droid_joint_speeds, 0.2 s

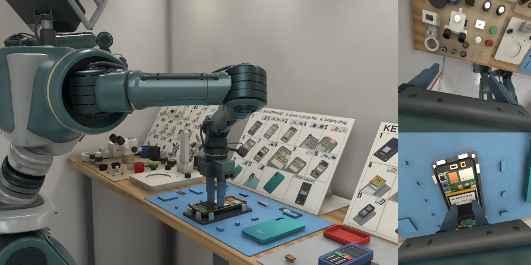R joints 95 47 -117 113 -96 67 -113, 403 -197 42, 1 0 -100, -1 -100 0, 32. L joints -6 110 18 105 112 -96 21, 363 430 296, 0 0 -100, 0 -100 0, 110. Torso joints 345. Base. Camera -278 -1026 415, 59 79 -17, 80 -60 1

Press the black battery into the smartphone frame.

[0.13, 0.06, 0.06, 0.11, 0.10, 0.12, 0.00, 0.71, 0.06, -0.03, -0.02, 0.02, -0.02, -0.03, 0.01, 0.00, -0.001, 0.000, 0.000, 0.00]
